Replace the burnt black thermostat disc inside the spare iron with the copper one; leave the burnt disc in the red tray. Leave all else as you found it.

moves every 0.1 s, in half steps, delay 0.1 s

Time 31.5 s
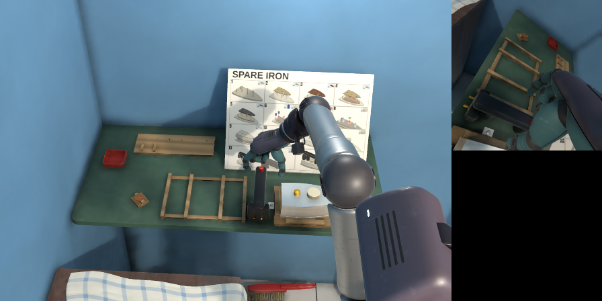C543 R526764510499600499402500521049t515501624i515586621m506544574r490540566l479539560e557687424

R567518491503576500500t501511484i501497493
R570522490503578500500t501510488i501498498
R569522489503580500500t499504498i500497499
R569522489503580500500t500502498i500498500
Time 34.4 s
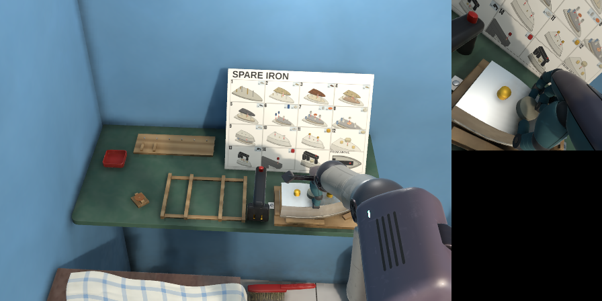C543 R560784506500600504505496600021t516522606i517572608m506544574r490540566l478539560e567682405

hold
Rt500501500i501495499
Rt501509498i502487496m500500497r500500497l501500498
Rt502517495i504480491
Rt502519494i504480490m500500497r500500497l501500497
Rt502521493i504479490m500500497r500500497
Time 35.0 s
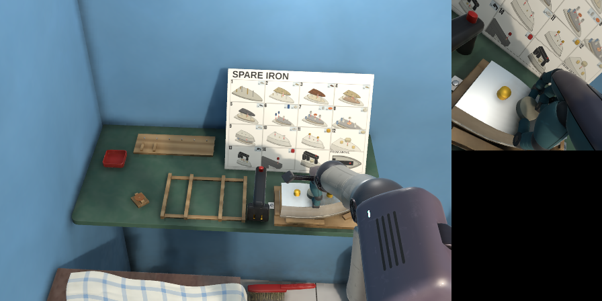C543 R561785506500600504506496600018t517524605i517570607m506544572r490540564l479539558e567682405

Rm500500497r500500497l501500498
Rm500500497r500500497l500500498
Rm500500497r500500497l500500498
hold
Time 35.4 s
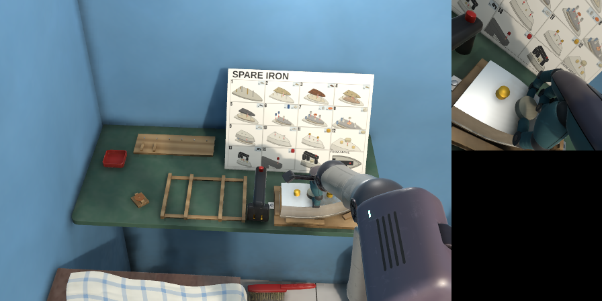C543 R561784506500600504506496600018t517524606i521570608m506544568r490540560l479539555e567682405

Rm500500497r500501497l500501498
hold
R499504499497500500500t502521492m500500497l500501498
R499506501489500501500
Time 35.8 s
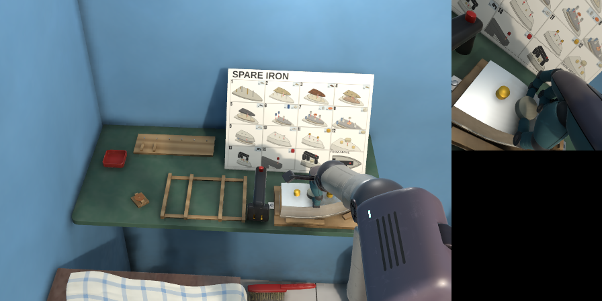C543 R561784506500600504506496600018t517524606i521570608m506544565r490541558l479540553e567682405

R499506501483500501500t503521492m500501498r499501499l500501499
R499506501477500501500
R499506501477498501500
R497508500475498501500t504522490r500502499l500501499
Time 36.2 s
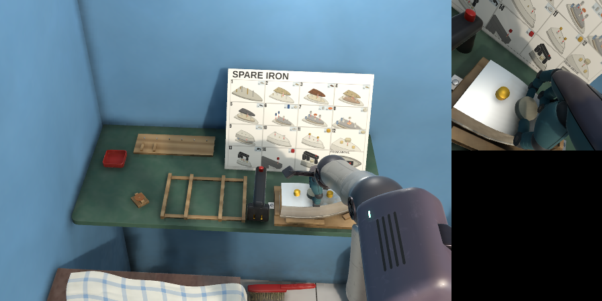C543 R561784506500600497507503600018t516524607i521569607m506545563r490541557l478541552e566682407

R499506499477498501500
R497506497i499481492
hold
Rt505521492
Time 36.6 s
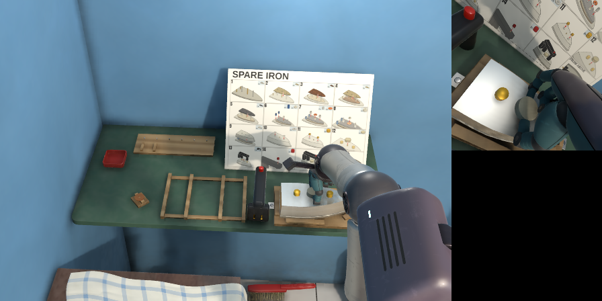C543 R561784506499599487506513599018t516524606i520568606m506545563r490543556l478542551e564683410

hold
hold
R501506496507502498500t503517494i503484494
R501500496518502498500t502515495i502487496
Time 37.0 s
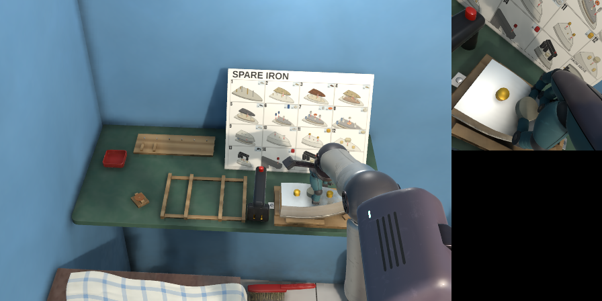C543 R560784506499599486505514599017t518524606i517569606m506545563r490543556l478542551e564683410

R500496494530500497500t502513496i502488497
R498490496531500498500t500511497i501489497
R498484496524500500500t500510497
R499482499513500501500t499509497i501490496
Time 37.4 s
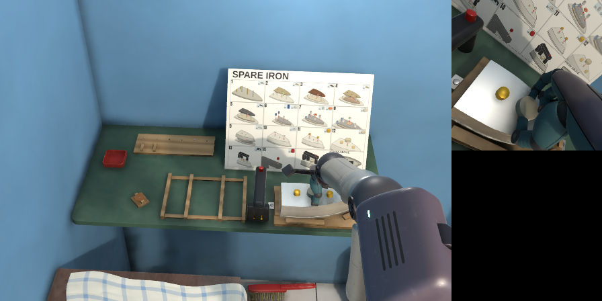C543 R561784506500600499506501600017t520525606i517569608m506545563r490543556l478542551e567682406

hold
R500492500t499508497
hold
R501498499
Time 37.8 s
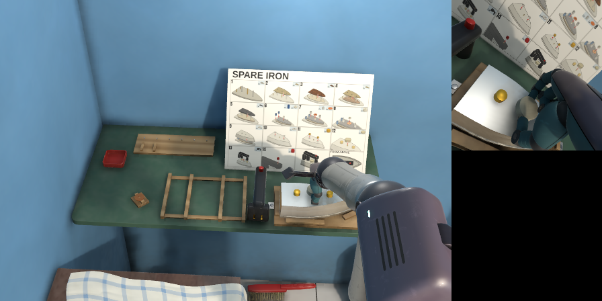C543 R560782506500600504506496600017t519525606i517569608m506545563r490543556l478542551e569682403

Ri501491496
Rt499507498
R501492499
R501476499
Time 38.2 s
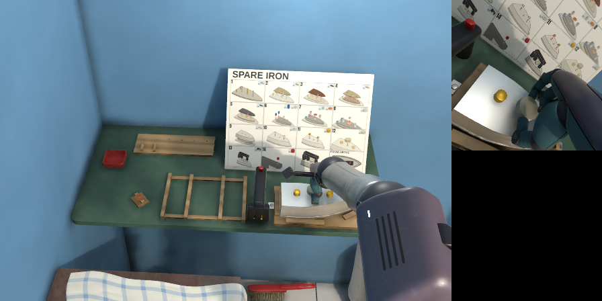C543 R560781506500600504506496600017t519525606i517569608m506545563r490543556l478542551e569682403

R518468495500506500500
R545472489500516500500
R582488480500528500500
R616506472500540500500
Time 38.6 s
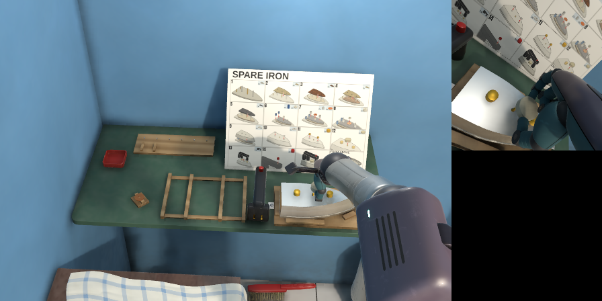C543 R564777505500600504511496599017t519525606i517569608m506545563r490543556l478542551e573682400

R641522465500548500500
R652532462500554500500
R649542462500554500500
R640550464500550500500
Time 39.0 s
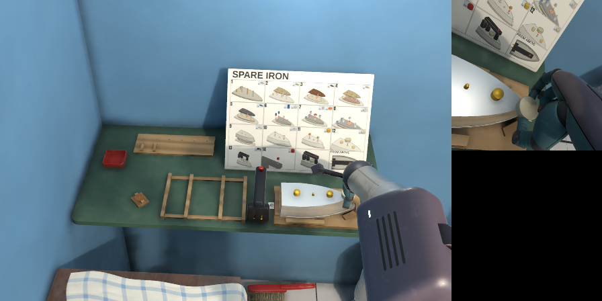C543 R586781499501600504536496593017t519525606i517569608m506545563r490543556l478542551e577682397

R610560473499540499500e440502559
R573570482499526499500t498508497
R538568491
R517562496
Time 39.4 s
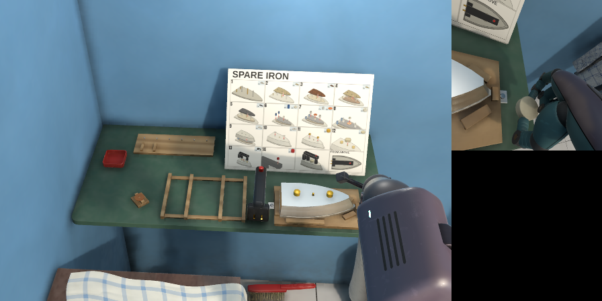C543 R603790495502600503555496583017t518525606i517569608m506545563r490543556l478542551e570682404

R507546498501502499500
hold
hold
hold
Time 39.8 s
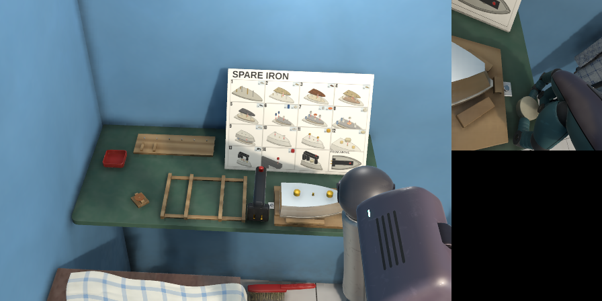C543 R604798495502600504556496582017t517525606i517570608m506545563r490543556l478542551e562684414

hold
Rt500505498i501492497
Rt500502499i501497499
Rt500499500i500501500
Rt500496500i500503500
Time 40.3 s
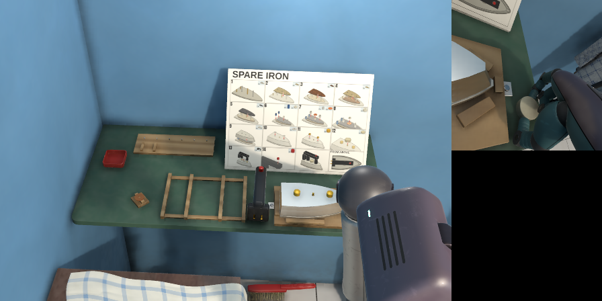C543 R604798495502600504556495582018t517525606i517571608m506545563r490543556l478542551e562684414

Rt499495500i499504500
Rt499496500
Rt499497500
hold
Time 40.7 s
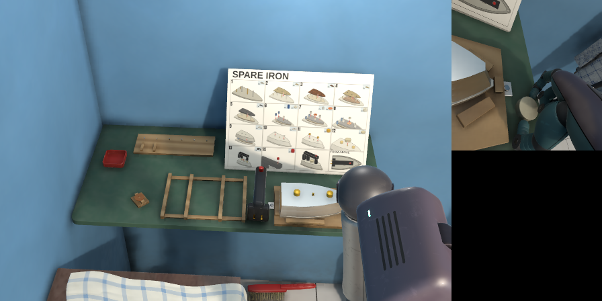C543 R604798495502600504556495582025t516520606i516575608m506545563r490543556l478542551e562684414

R500496500t500499500
R500478500t500499500
R500454500m500500501r500499501l500500501
R500438500m500499505r500498504l500498503
R501436499m500499506r500499503l501498505
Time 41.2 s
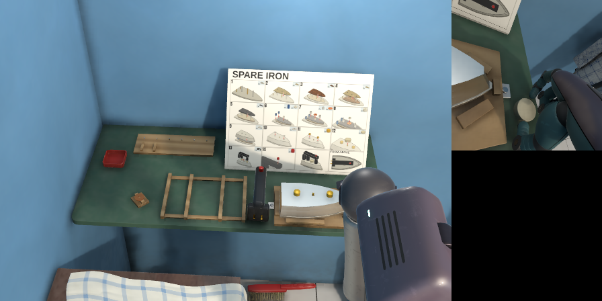C543 R604795495503600504556495582026t516519606i516575608m506545563r490543556l478542551e564683411

R503454500t500500501m500500506r500498506l500499503
R503474500m500500506r500500504l501499504
Rm500500505r500500504l501499504
Rm500500504r500500503
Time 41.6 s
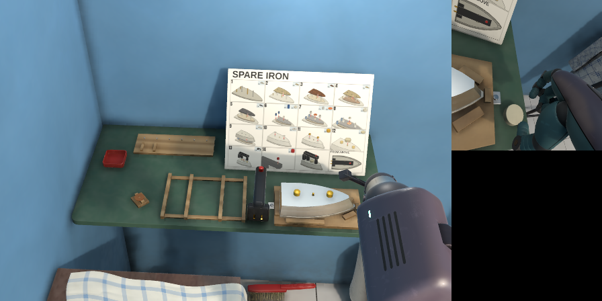C543 R604787495502600504556495582026t516519607i516575608m506544570r490541562l478540555e571682402

Rm500500502l500500502
Rr500500502l500500501
Rt500500501i500501502m500500501
Rt501496508i500507510m499501512
Rt503485515i502519516m498513534
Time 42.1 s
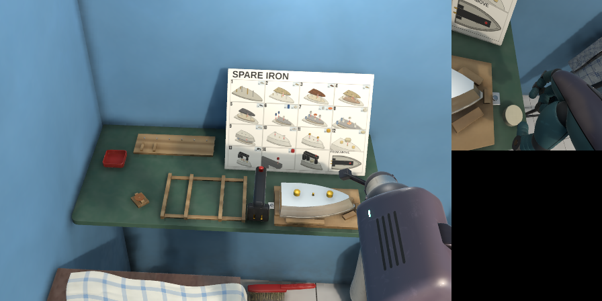C543 R604786495502600504556495582026t516519607i516576609m506544575r490541565l479539559e571682401

Rt500475515i505526513m499544547r500499500
Rt499474509i507521506m501558538
Rt499484502i506510501m502548518
Rt498492499i503504499m502526502
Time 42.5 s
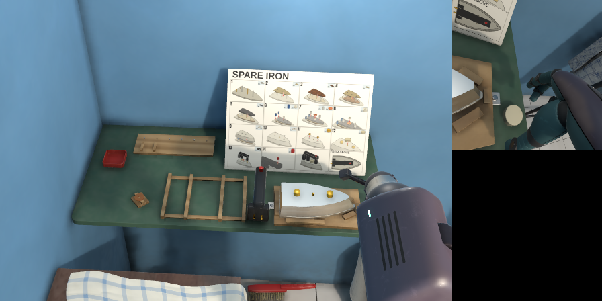C543 R604786495502600504556495582090t517492624i522604625m505590625r490540566l479539559e571682401

Ri501501500
Rm500504499
hold
R501492499
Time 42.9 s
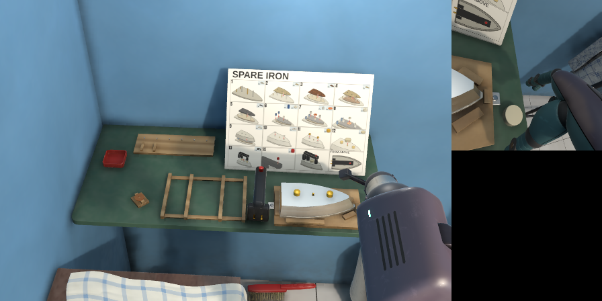C543 R604786495502600504556495582096t515488623i523605624m506606625r490540566l479539559e571682401

R501480499
R496468499500504500500t500512501i500486501m500487500
R487462502500510500500
R473462506499522501500t500514501i500487500m500488500
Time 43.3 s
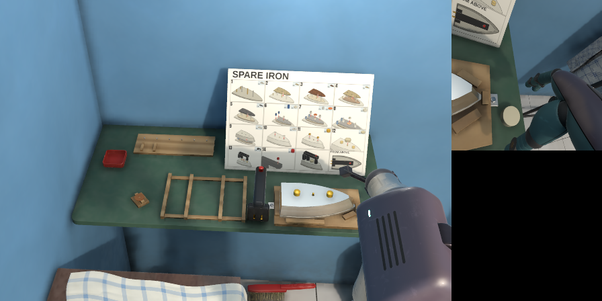C543 R604783495502600504557496582090t515494624i523597626m506600625r490540566l479539559e574681399

R459466509500534503500t500512500i500490500m500488500
R447472511500546503500t500513500i500488500m500488500
R437480513500556503500t500513500i500488500m500488500
R431486514500560503500t500512500i500489500m500488500
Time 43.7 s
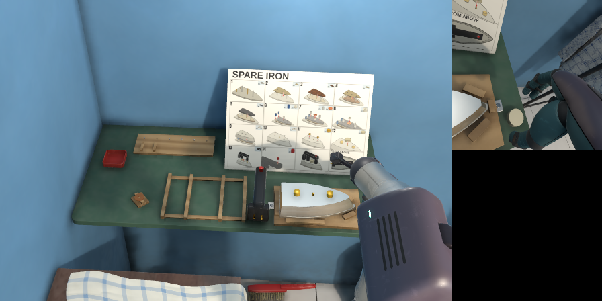C543 R596777496502600503575497566055t515511624i523580626m506583625r490540566l479539559e575681398

R427490515500562503500t500510500i500488500m500488500
R427492515499564501500t500509500i500495500m500488500
R427492515499564501500t500508500i500494500m500495500
R427494515497564503500t500503500m500496500
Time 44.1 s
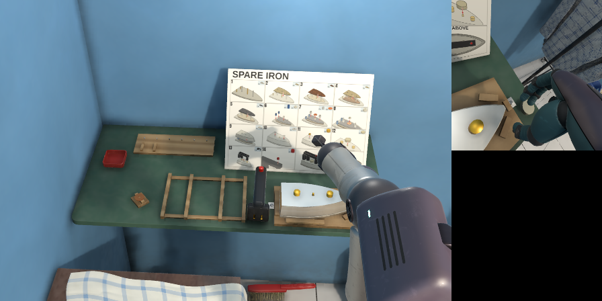C543 R584776499502600503593497536032t515523624i523571626m506569625r490540566l479539559e561683407

R427494515499564504500t500503500
R427494515499564504500t500503499i500497499m500496499
R427494515500564503500t500500499i500499500m500499500
R427492515499564501500t500501500
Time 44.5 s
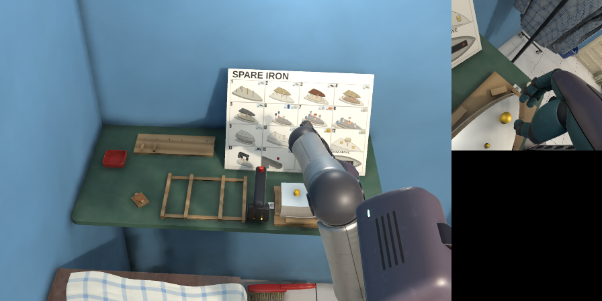C543 R574775501501600502600499505026t515526624i523567625m506567625r490540566l479539559e549687414

R427492515499562501500
R429492514497562503500t500500501m500501500
R429494514497562503500
R431494514497562503500
